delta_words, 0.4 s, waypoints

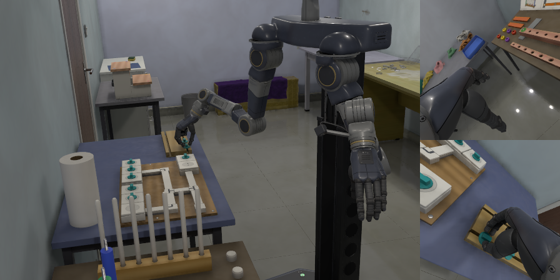R -151 725 2079, 0 100 0, -99 0 -17, 18, tips 15 30 124, 24 63 125, 6 63 125, -10 40 66, -21 39 60. L 341 556 1063, 0 100 0, 9 0 100, 96, tips 15 12 123, 21 -106 124, 4 -106 125, -13 -107 122, -28 -104 102. Base. Camera 772, -2 33 95, 100 6 0

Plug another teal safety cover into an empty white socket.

R down 3 tipaway 0 open 1t500501500i500500500m500500500r500500500l501500500 L right 0 tipaway 0 B500500500
